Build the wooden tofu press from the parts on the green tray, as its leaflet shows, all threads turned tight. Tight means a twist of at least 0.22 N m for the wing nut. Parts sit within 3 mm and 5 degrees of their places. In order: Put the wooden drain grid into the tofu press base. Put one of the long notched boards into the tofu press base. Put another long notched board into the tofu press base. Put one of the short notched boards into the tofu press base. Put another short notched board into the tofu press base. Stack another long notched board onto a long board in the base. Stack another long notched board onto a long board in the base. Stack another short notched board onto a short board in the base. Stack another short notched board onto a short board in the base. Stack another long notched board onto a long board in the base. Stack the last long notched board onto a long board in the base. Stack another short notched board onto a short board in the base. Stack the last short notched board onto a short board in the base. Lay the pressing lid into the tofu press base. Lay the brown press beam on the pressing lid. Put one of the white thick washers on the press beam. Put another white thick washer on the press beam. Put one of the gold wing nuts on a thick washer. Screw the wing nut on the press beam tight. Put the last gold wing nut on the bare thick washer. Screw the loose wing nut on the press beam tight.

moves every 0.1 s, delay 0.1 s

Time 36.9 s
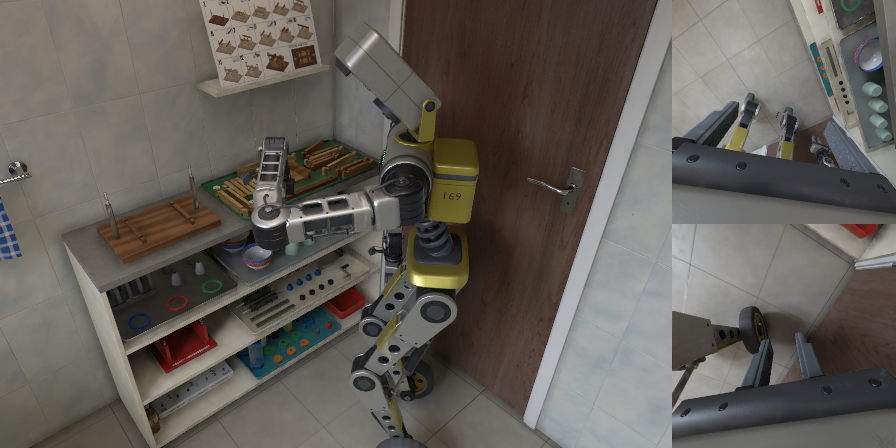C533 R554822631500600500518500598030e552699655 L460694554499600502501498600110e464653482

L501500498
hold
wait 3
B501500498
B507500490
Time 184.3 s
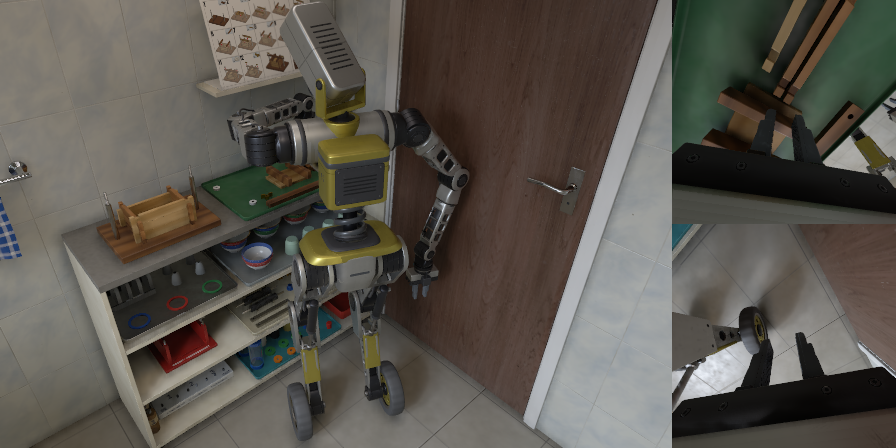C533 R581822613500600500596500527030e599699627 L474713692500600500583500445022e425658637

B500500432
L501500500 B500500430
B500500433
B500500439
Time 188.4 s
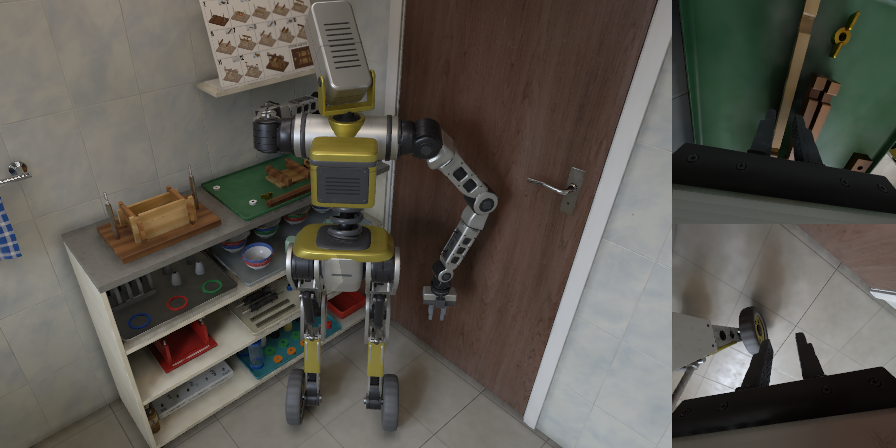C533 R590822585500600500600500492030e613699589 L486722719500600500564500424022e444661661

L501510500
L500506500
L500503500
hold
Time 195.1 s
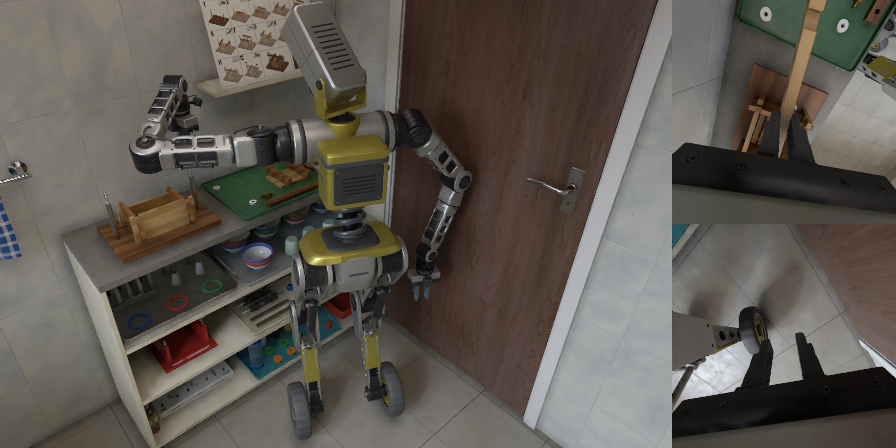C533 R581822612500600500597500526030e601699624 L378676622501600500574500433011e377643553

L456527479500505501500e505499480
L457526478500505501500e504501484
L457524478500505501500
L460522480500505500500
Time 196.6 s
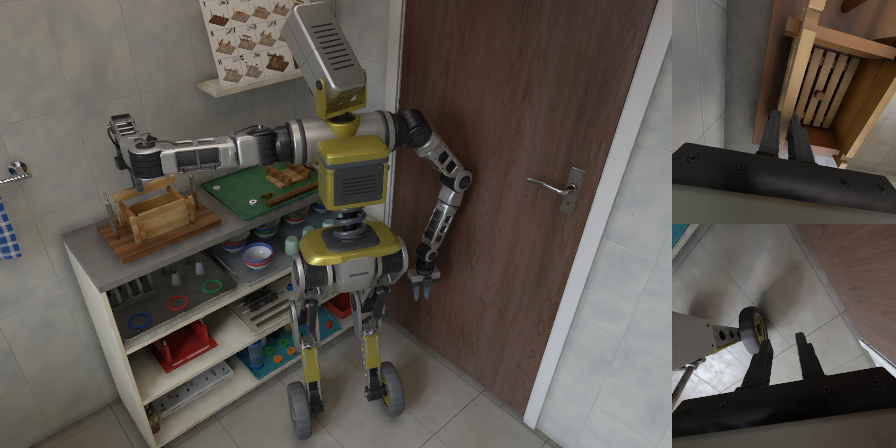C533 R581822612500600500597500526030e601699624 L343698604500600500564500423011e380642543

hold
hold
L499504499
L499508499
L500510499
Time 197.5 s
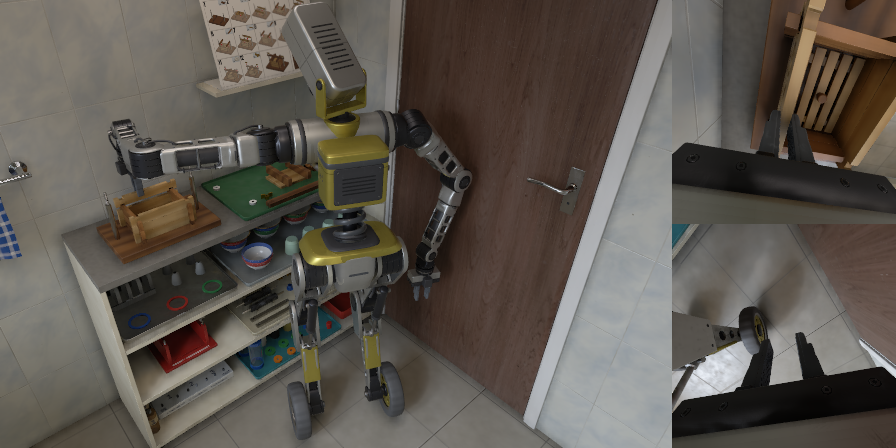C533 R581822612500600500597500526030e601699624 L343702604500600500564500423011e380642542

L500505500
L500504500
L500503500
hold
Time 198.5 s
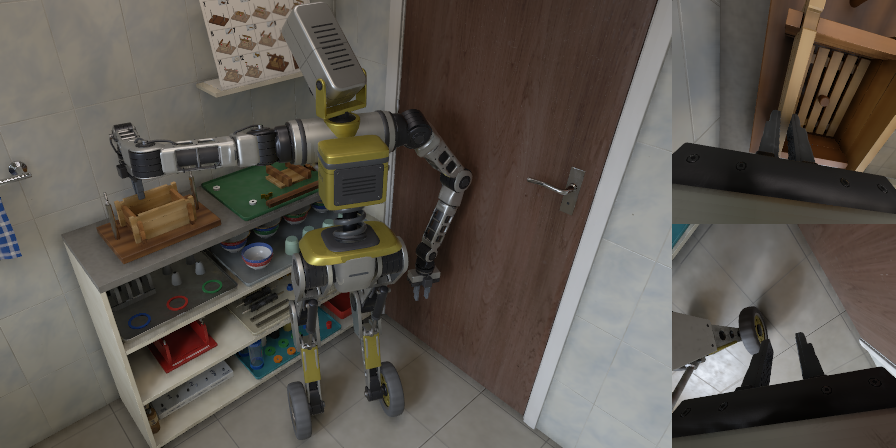C533 R581822612500600500597500526030e601699624 L343705604500600500564500423022e380642543

hold
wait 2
L500491500
L500483500
L502482501500499500500
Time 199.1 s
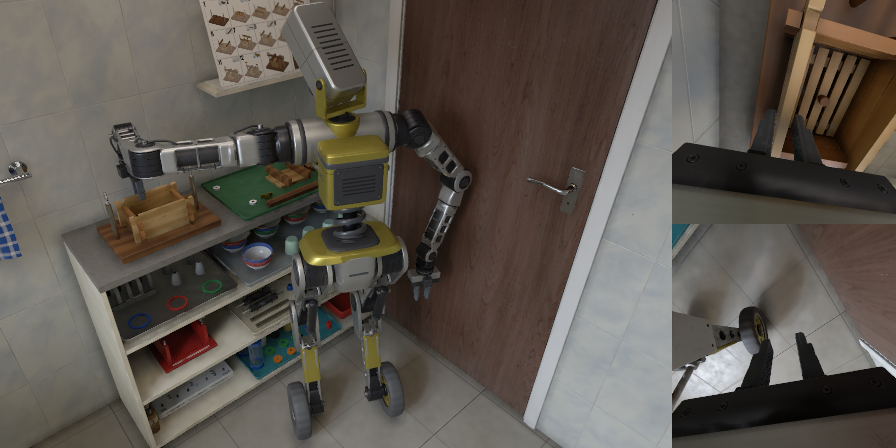C533 R581822612500600500597500526030e601699624 L343704604500600500564500423022e380642543

L506486504500497500500
L514492512500495500500
L523498519500492500500
L533501526500488500500
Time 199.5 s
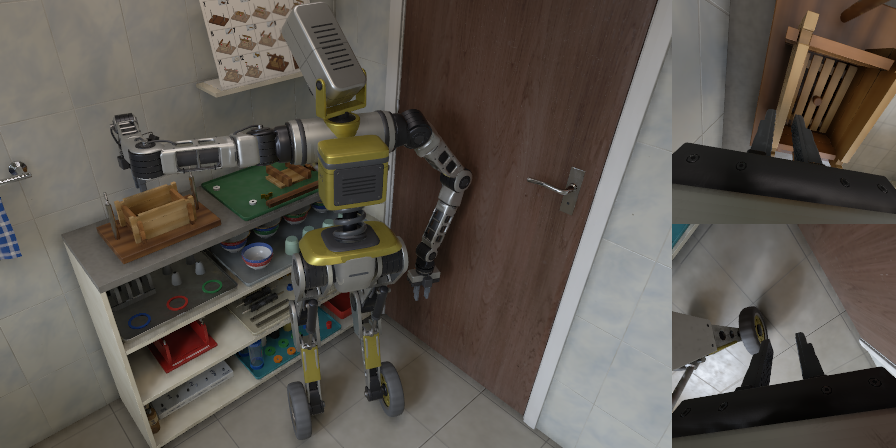C533 R581822612500600500597500526030e601699624 L346698606500600501567501426022e380642543

L539502530500486500500
L543501533500485499500
L544501533500485499500
L545503531500485500500
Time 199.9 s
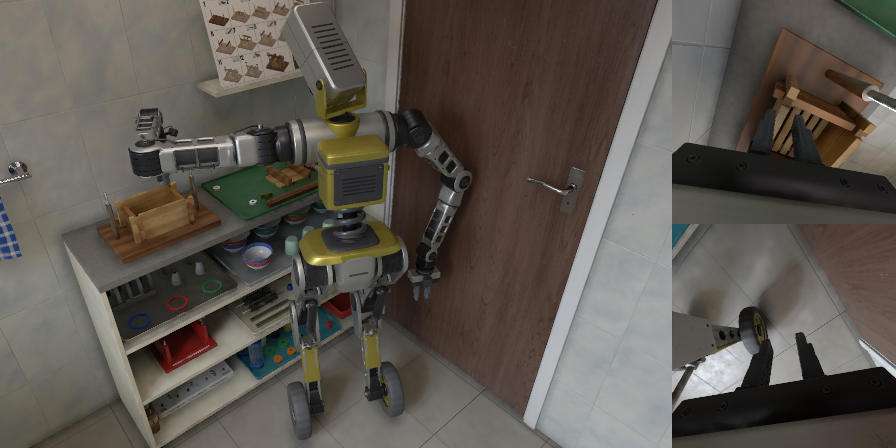C533 R581822612500600500597500526030e601699624 L361698619500600500581500441022e378643548

L547508527500484500500
L548514523500484499500
L548518520500484499500
L548520519500484499500e497507527
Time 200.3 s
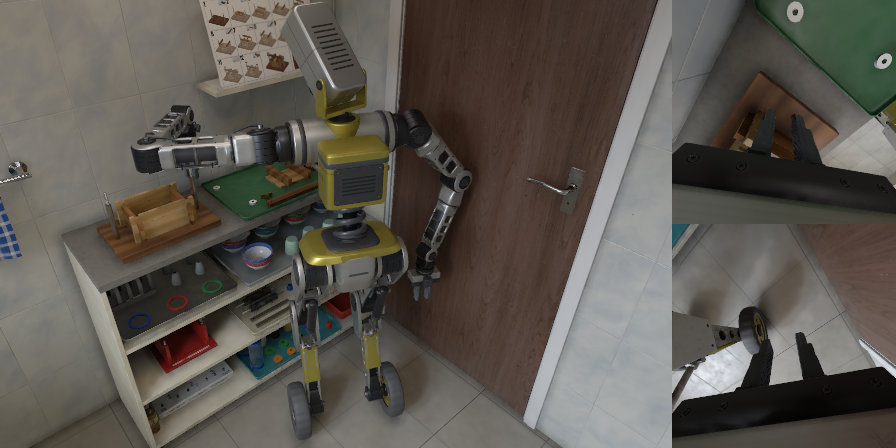C533 R581822612500600500597500526030e601699624 L382702631500600500592500461022e376646559

L547521519500485500500e499507531
L547518522500485500500
L547515524500484500500
L547510527500484500500
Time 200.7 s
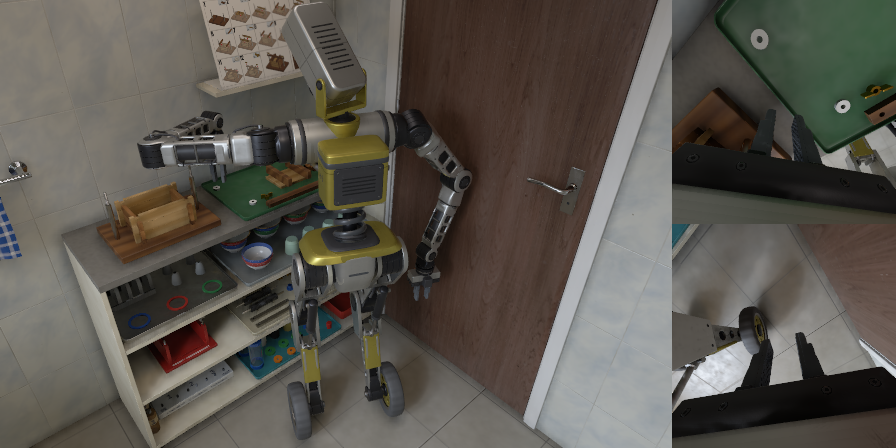C533 R581822612500600500597500526030e601699624 L402710640500600500598500483022e375650574

L546507529500485499500
L545504532501485499500
L544503533501484500500
L544502533500485500500e524506548
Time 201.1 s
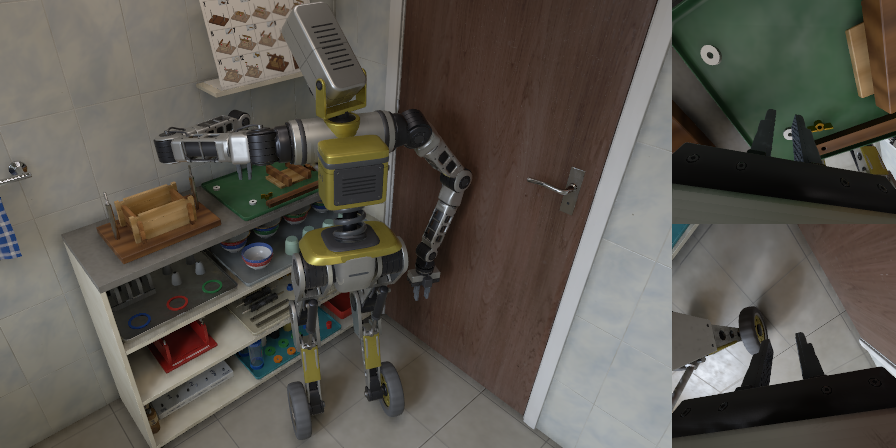C533 R581822612500600500597500526030e601699624 L420713651500600499600500503022e380656594

L544501533500485500500
L544501533501485500500
L544502533501485499500
L544502533500484499500
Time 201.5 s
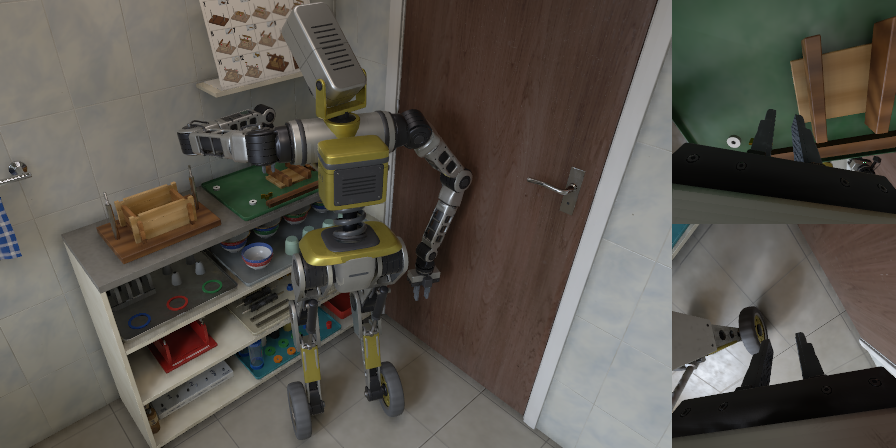C533 R581822612500600500597500526030e601699624 L441714668499600500596501528022e392659615

L544500533500484500500
L543498534501485500500
L542497532501486500500e544496528
L537498528501487500500e541496522
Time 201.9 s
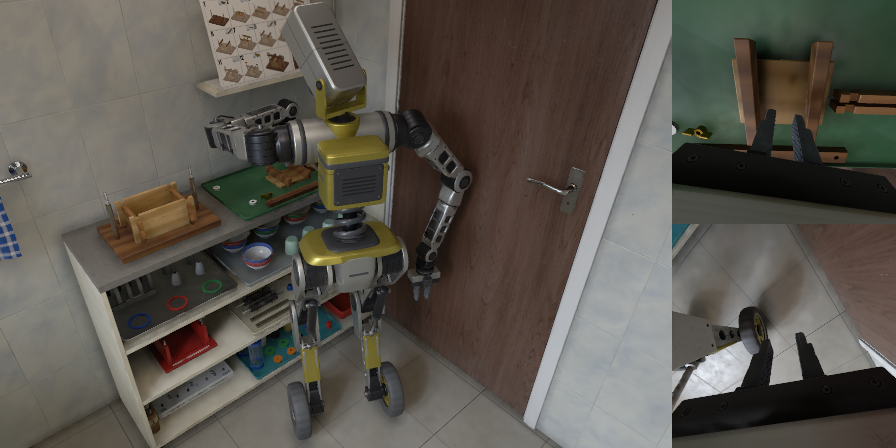C533 R581822612500600500597500526030e601699624 L460714682500600499587500550022e410661630

L530500523501490500500e535497516
L519504516501493500500
L510507509501496500500
L504506504
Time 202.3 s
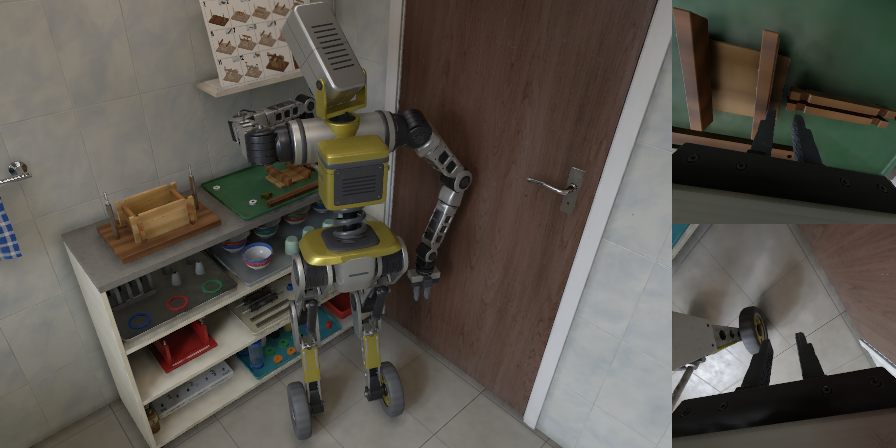C533 R581823612500600500597500526030e601699624 L473714691500600500578501562022e426660638

hold
hold
hold
hold
L500502500500500499496
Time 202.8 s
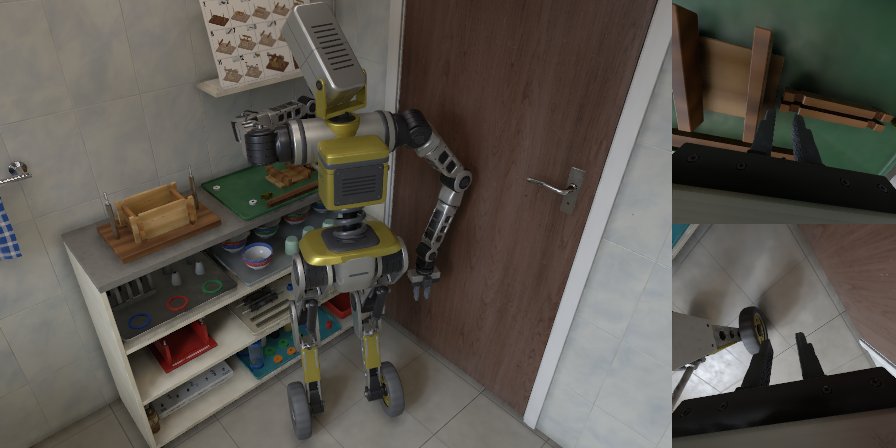C533 R581822612500600500597500526030e601699624 L474716693500600500577500564022e427660639

L500505501
L500508501
L501510500
L500511500
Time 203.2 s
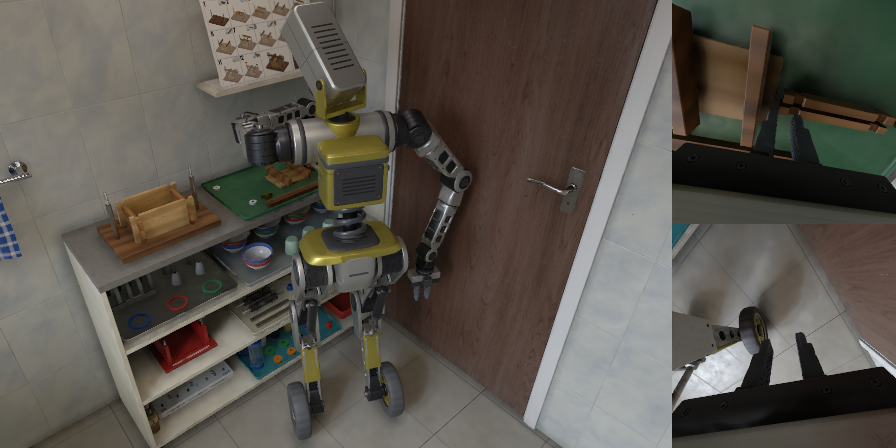C533 R581822612500600500597500526030e601699624 L475719693501600500577499564018e427662638

L500510500
L500508500
L500506500
L500505500
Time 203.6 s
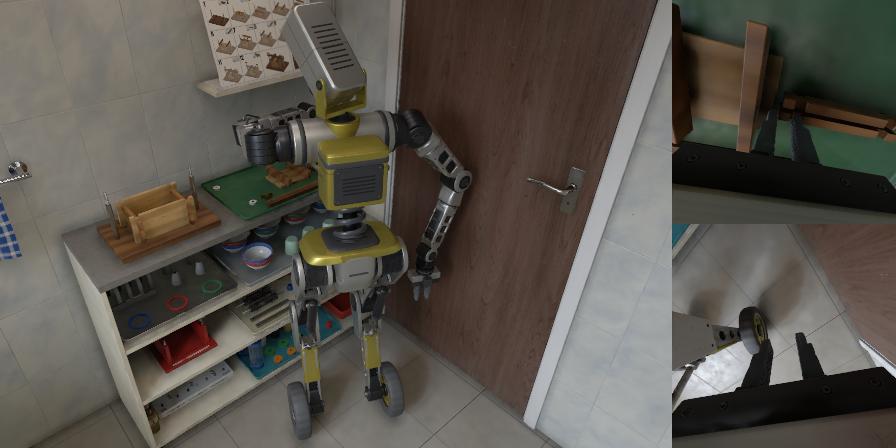C533 R581822612500600500597500526030e601699624 L475722693500600500577500564018e428664638

L500503500
L500502500
hold
hold
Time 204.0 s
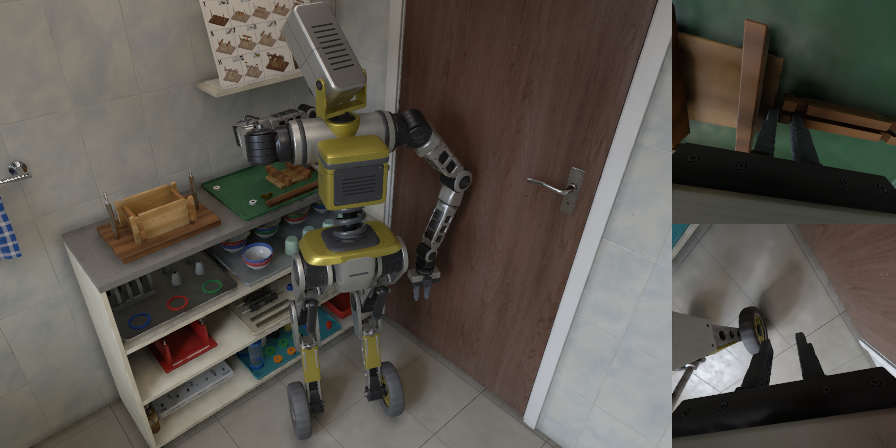C533 R581822612500600500597500526030e601699624 L474724693500600500577499564018e428664638

hold
L500500500500500500482
hold
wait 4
L503500496
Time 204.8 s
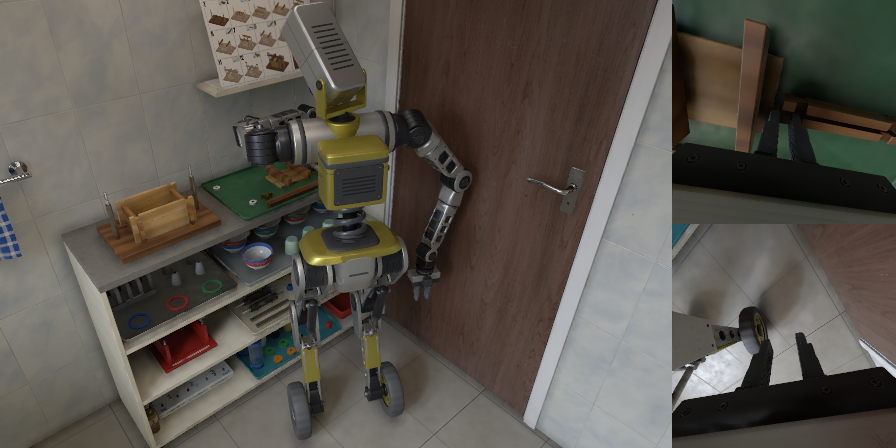C533 R581822612500600500597500526030e601699624 L474724693500600500577499564013e428664638

L506500492
L507500491
L507500492
L504500495
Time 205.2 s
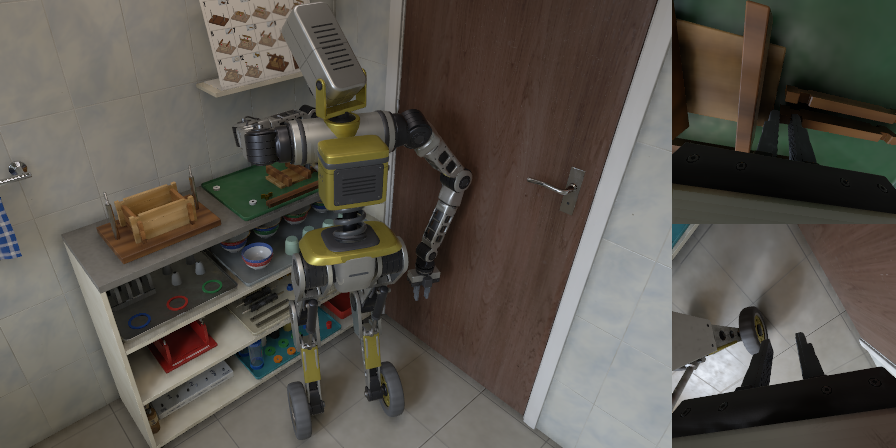C533 R581822612500600500597500526030e601699624 L477724691500600500577499564013e428665637

hold
hold
hold
L500500500500500500510
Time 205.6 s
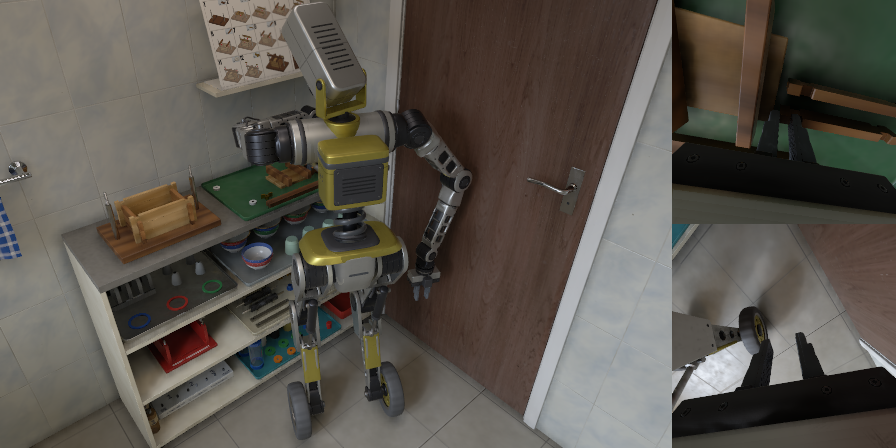C533 R581822612500600500597500526030e601699624 L478724689500600500577499564013e427665637

L500499500500500500504
hold
hold
hold
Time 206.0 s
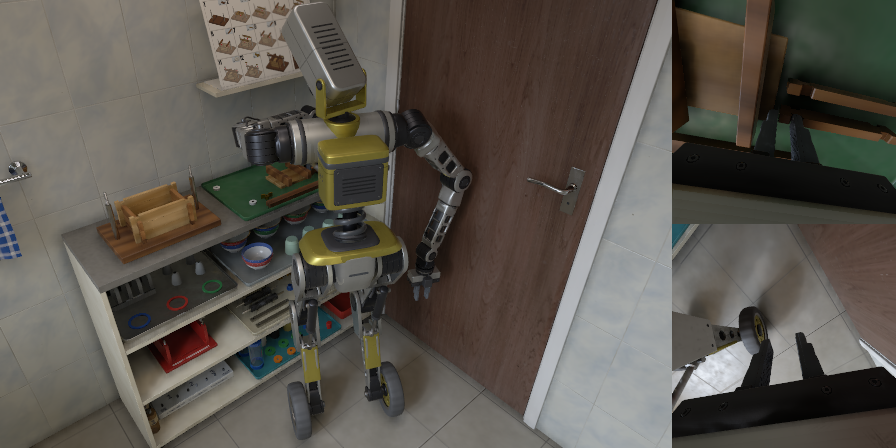C533 R581822612500600500597500526030e601699624 L478724689500600500577499564017e427665637

hold
L500491500
L500481500
L501477501500506500500
L501480502500513501500
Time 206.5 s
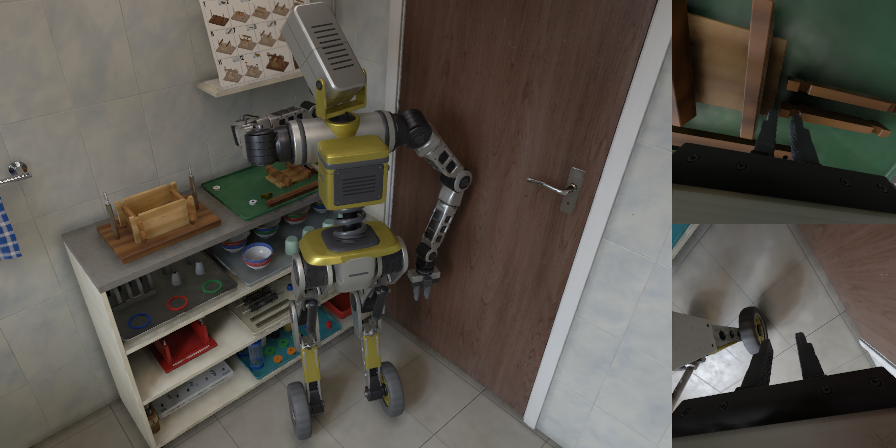C533 R581822612500600500597500526030e601699624 L478720690501600500577499564017e427664638

L501486503500516501500e502488503
L500492503499517500500e502490503
L500495504499518500500
L501497504500519500500
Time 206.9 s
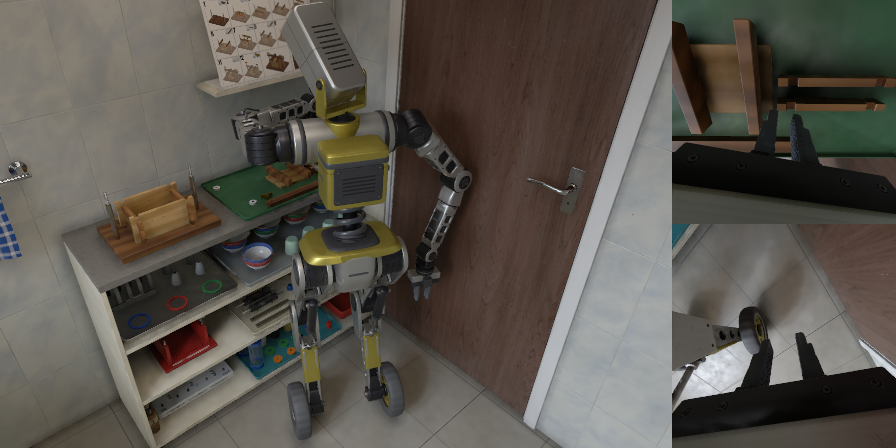C533 R581823612500600500597500526030e601699624 L478713691500600500590500543017e428659639

L501498505500519500500
L501500506500518500500
L501501508500518500500
L501503508500518500500
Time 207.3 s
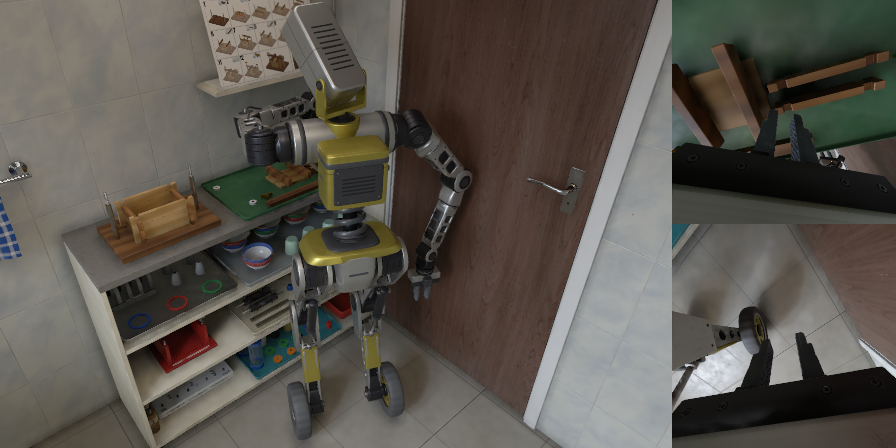C533 R581822612500600500597500526030e601699624 L478712693500600500598500519017e430658640

L500504507500518500500
L501505507501518500500
L501505508501518500500
L501505507500518500500
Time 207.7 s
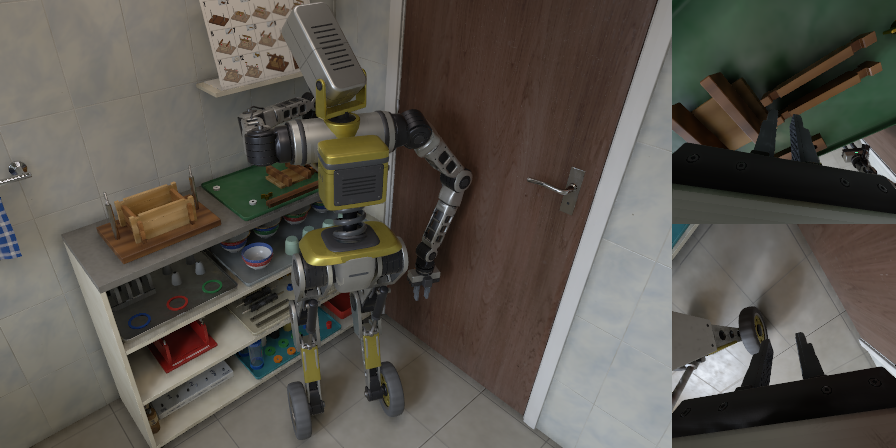C533 R581822612500600500597500526030e601699624 L478714696500600500600500492017e432658641

L501506507500518500500
L501507507500518500500
L501507508500519500500
L501507508500519500500
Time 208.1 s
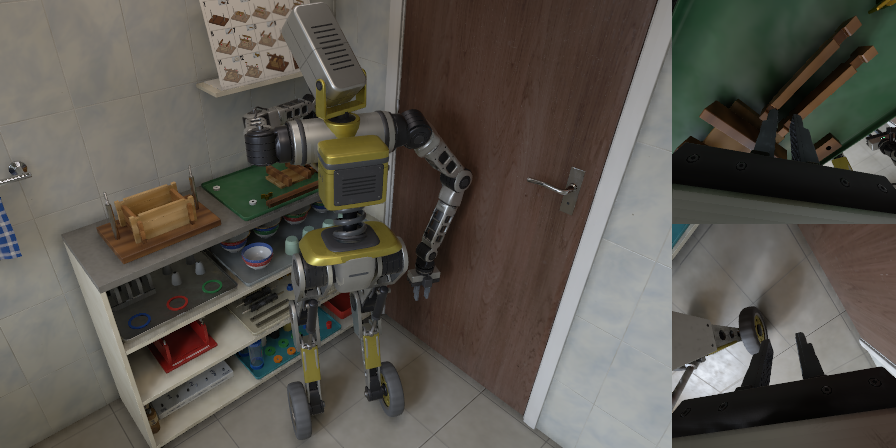C533 R581822612500600500597500526030e601699624 L479717700500600500592500462017e436658641

L501505507500518500500
L500502506500518500500
L500499506501518500500e506496502
L500498505501517500500e504494502
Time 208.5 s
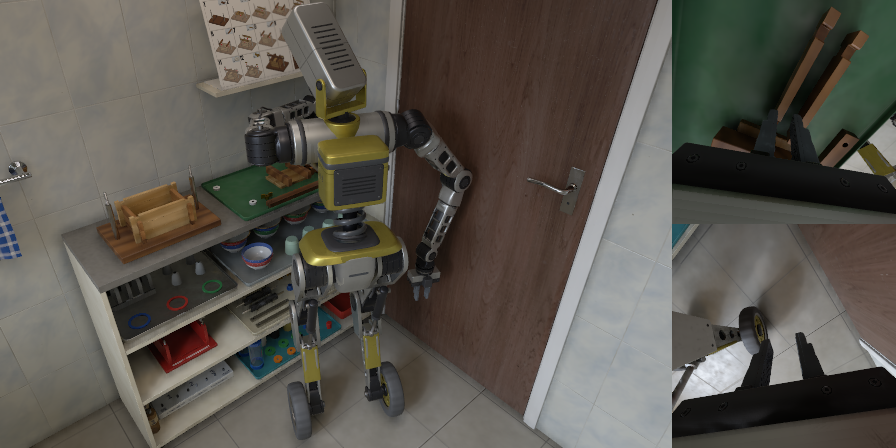C533 R581822612500600500597500526030e601699624 L479719703500600500578500438017e440659642

L500503503500514500500
L500508502500511500500
hold
L500502500
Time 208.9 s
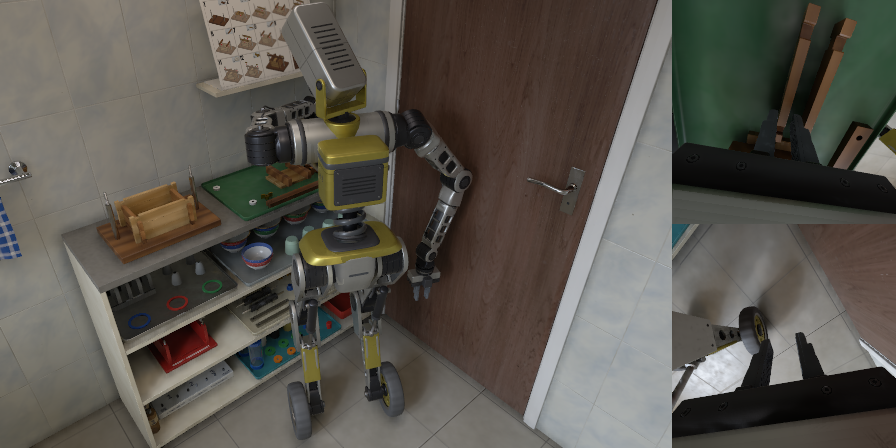C533 R581822612500600500597500526030e601699624 L479720704500600500565500424017e442658642

L500500500500500500500
hold
hold
L501504500500500500505
L501508500
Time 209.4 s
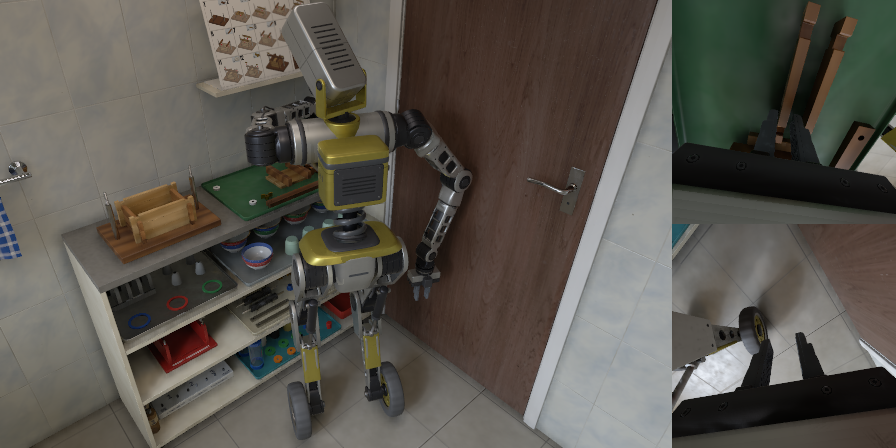C533 R581822612500600500597500526030e601699624 L479720704500600500564500424017e443658642

L501510500
L500510500
L499508500
L500505500
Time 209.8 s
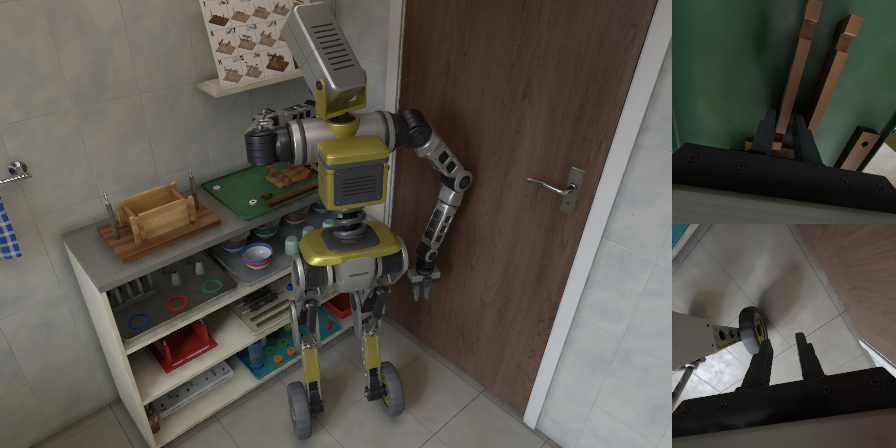C533 R581822612500600500597500526030e601699624 L479724704500600500564500423022e444660642

L500503500
hold
hold
hold
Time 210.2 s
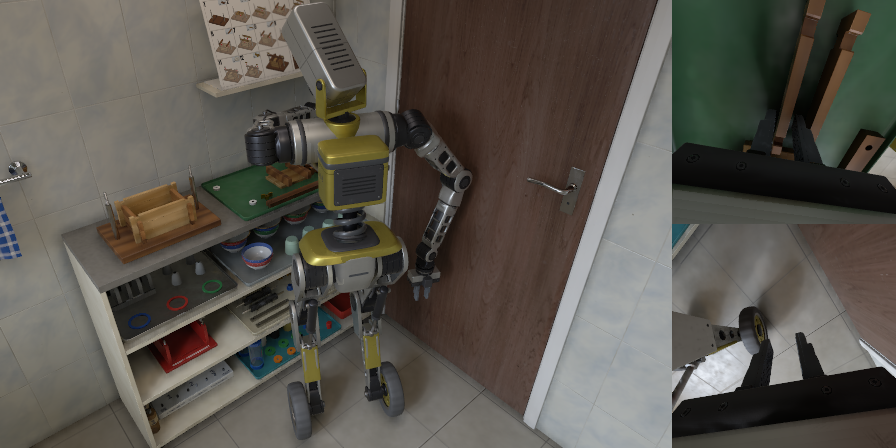C533 R581822612500600500597500526030e601699624 L479726704500600500564500423022e444661642

L500499500500500500478
hold
hold
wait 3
L500491500
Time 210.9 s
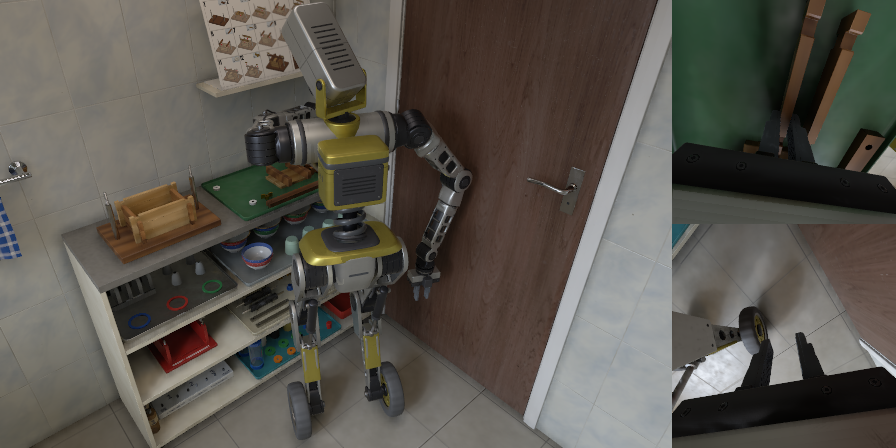C533 R581822612500600500597500526030e601699624 L479726704500600500564500423011e444661642

L500481499
L498475496500499500500
L496474492500497500500
L492475482500493500500
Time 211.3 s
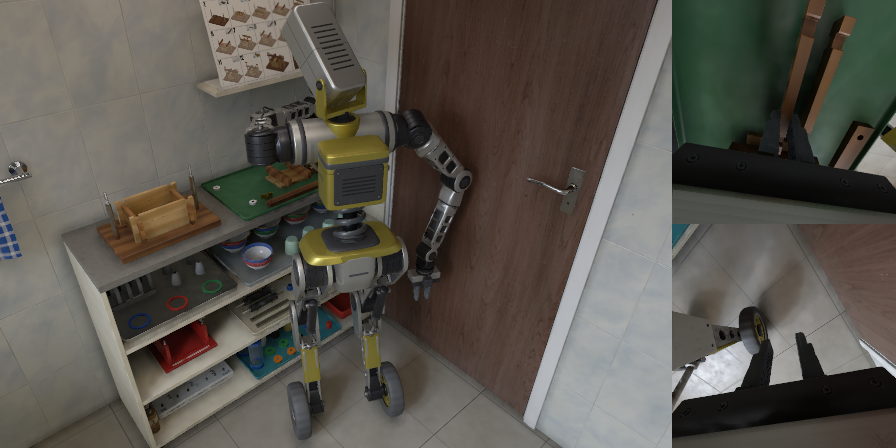C533 R581822612500600500597500526030e601699624 L479719703500600500565500424011e441658642

L486478472499490499500e460492493
L478481465499487499500e453494488
L472483460499485500500e451496483
L468484459499484500500e452497479
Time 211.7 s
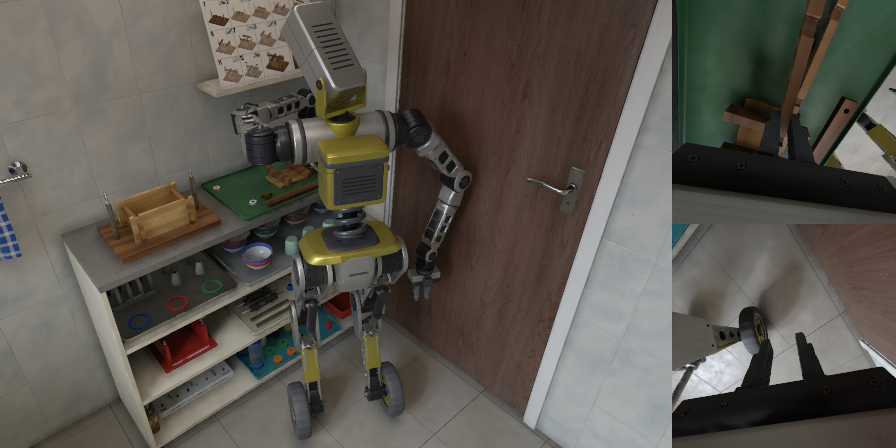C533 R581822612500600500597500526030e601699624 L473709693500600501575500434011e425655639

L466484461499485500500e455495476
L464485463499485500500e458496473
L463485464499485500500e460495470
L462485464499486500500e462494467
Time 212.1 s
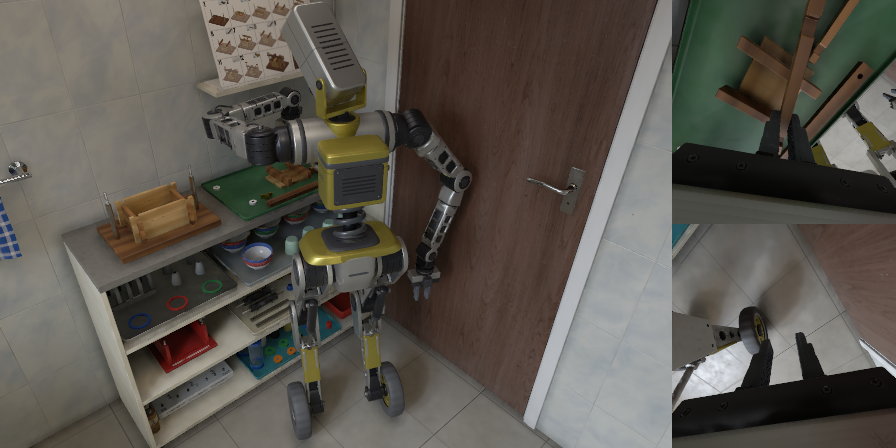C533 R581822612500600500597500526030e601699624 L459702676500600501588500452011e405653628

L461485465499486500500e464492464
L461484465499485500500e467494461
L461484466499485500500e470493459
L461484466499485500500
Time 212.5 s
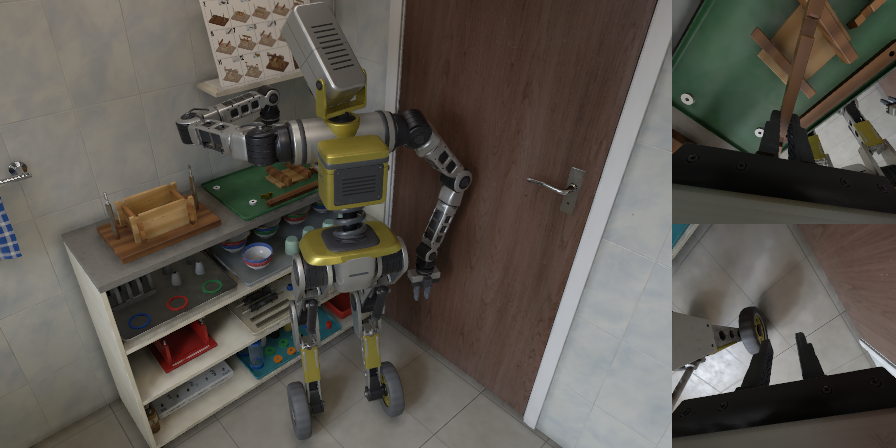C533 R581822613500600500597500526030e601699624 L443695660500600501596500472011e389650612

L461484466499485500500
L460484466499485500500
L460484466499485500500
L461483467499485500500
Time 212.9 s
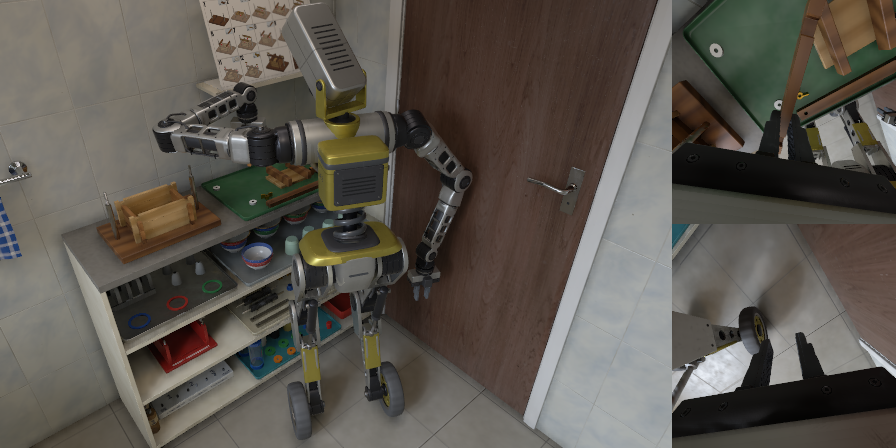C533 R581822612500600500597500526030e601699624 L428689647500600501600500492011e379647592

L462483467500485500500
L461483466500485500500
L461483466499485500500
L461483467499485500500
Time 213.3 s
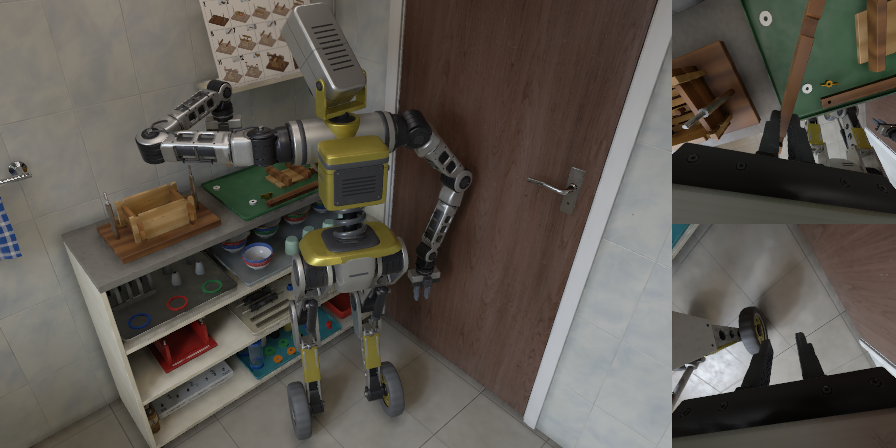C533 R581822612500600500597500526030e601699624 L409681630500600501599499517011e375644569

L461484467500485501500
L462487467500486501500
L464491469499487500500
L469498474499489500500
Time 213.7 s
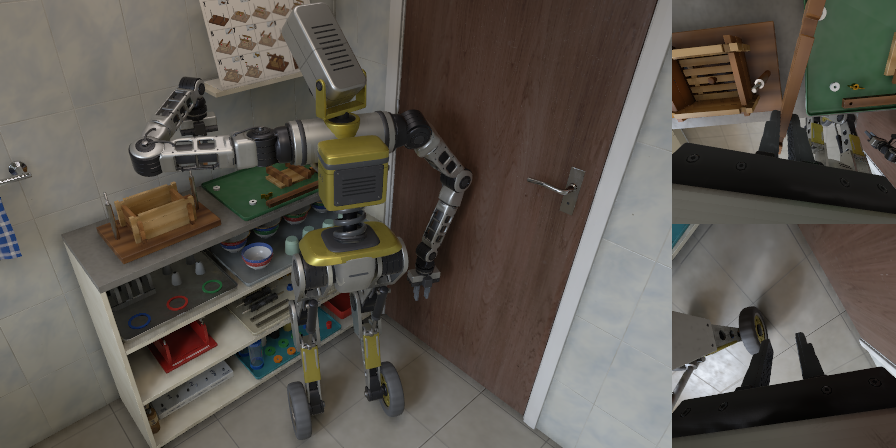C533 R581822612500600500597500526030e601699624 L392674616500600500592500538011e378643549

L475507479500490500500
L481518483500490501500
L485527486500490501500e509502479
L489534489500490500500
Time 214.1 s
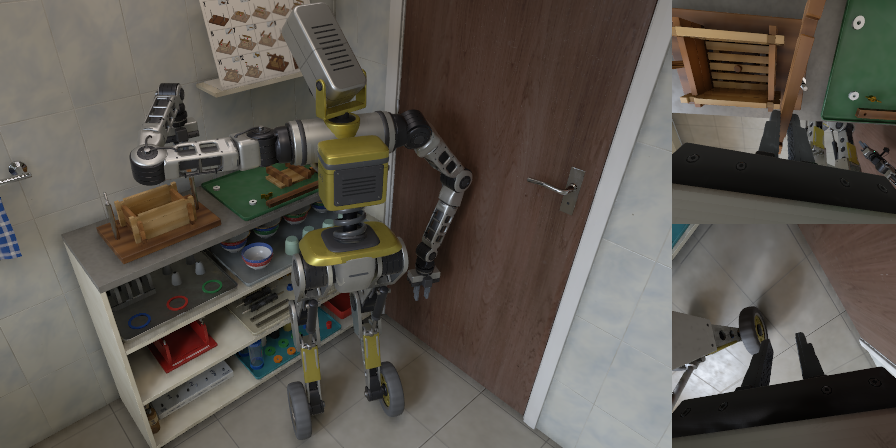C533 R581822612500600500597500526030e601699624 L381677606500600500585500553011e383642537

L492536492500491500500
L496530494500494500500
L498520497500497500500
L499510499
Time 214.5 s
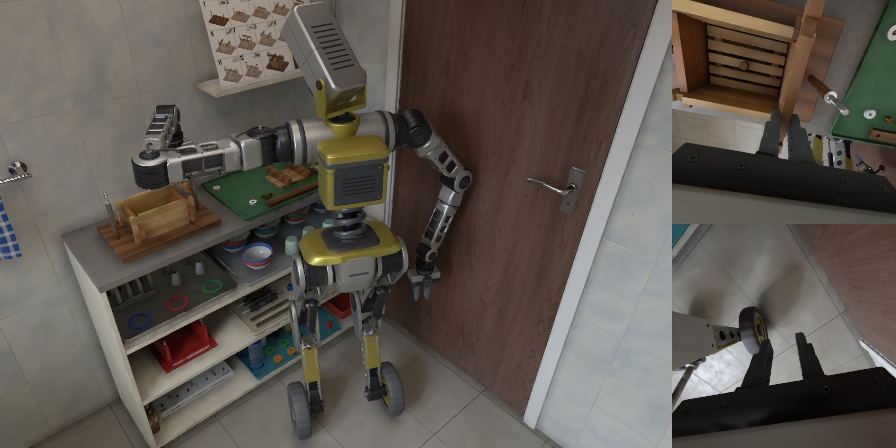C533 R581822612500600500597500526030e601699624 L378691602500600500578500563011e386642531

hold
hold
hold
L501504500500499500500
L501507500
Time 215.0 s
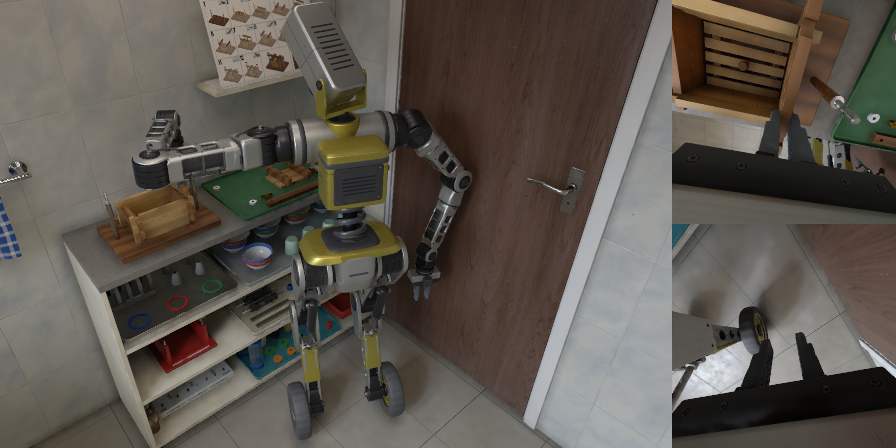C533 R581822612500600500597500526030e601699624 L377694602500600500577500564011e386642530

L500509500
L500509500501500500500
L500508500
L500507500
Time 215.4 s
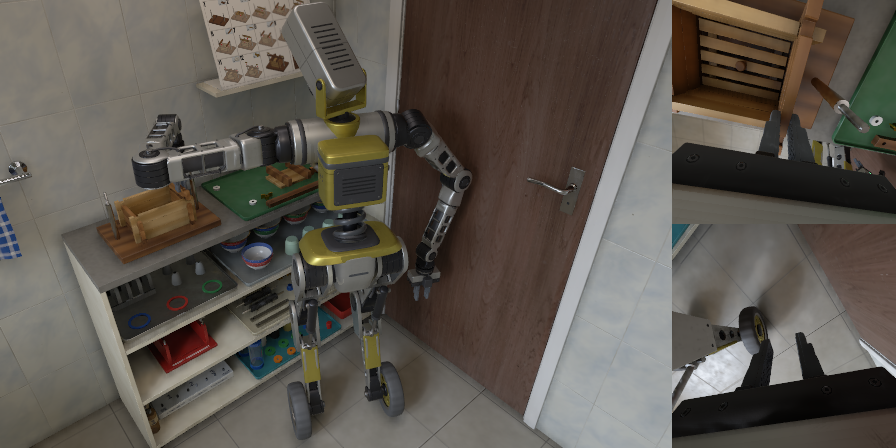C533 R581822612500600500597500526030e601699624 L378697602501600500576500565011e386642530

L500507500
L500507500
L500505500
L500504500
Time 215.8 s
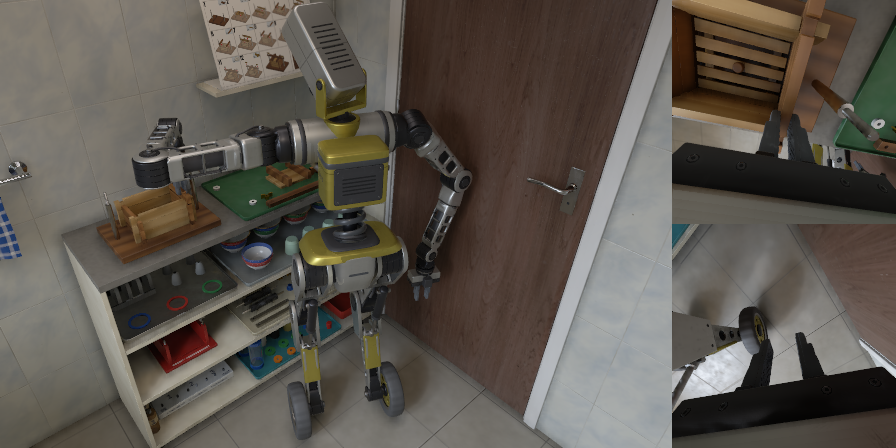C533 R581822612500600500597500526030e601699624 L377700602500600501576499565011e387642530

hold
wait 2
L500502501499501500500
L500502500499502500500
L501502500
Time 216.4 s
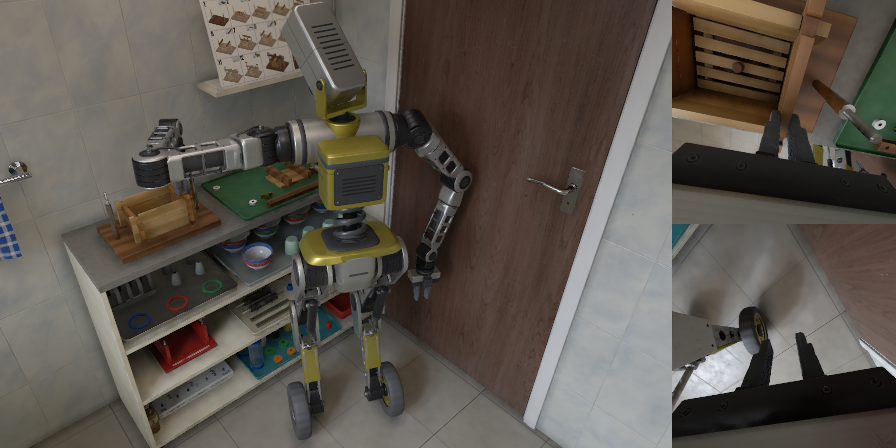C533 R581823612500600500597500526030e601699624 L377700602500600501577500564011e386642530

hold
L500501499500499500500
L500501499500498500500
L500501499501498500500
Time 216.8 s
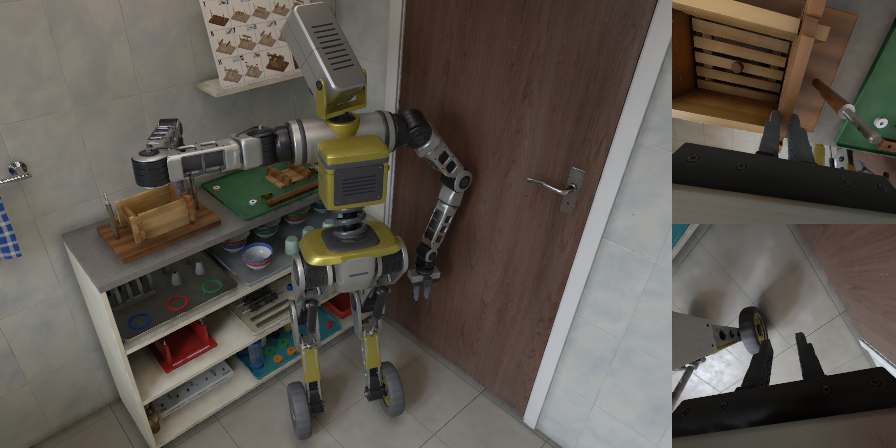C533 R581822612500600500597500526030e601699624 L378700602500600500577500564011e386642530

L500501500501498500500
L499501500500498500500
hold
L499501501500500500500
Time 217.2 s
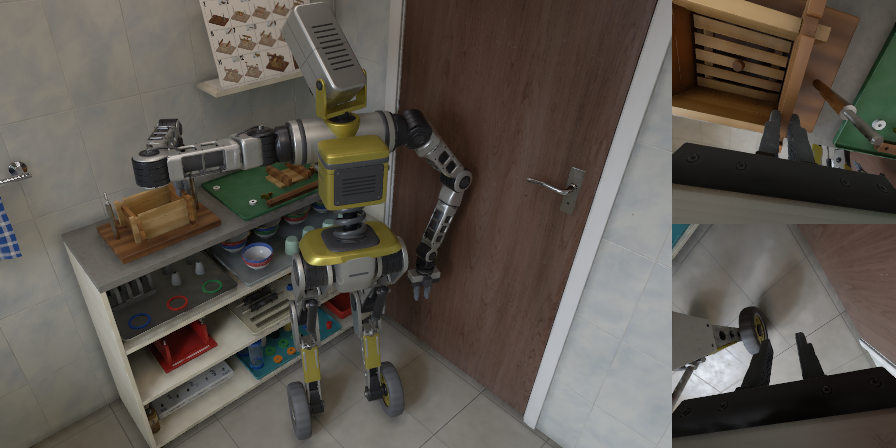C533 R581822612500600500597500526030e601699624 L378700601500600500575500566011e386641530

L500501501501501500500
hold
L500501500501501501500
hold
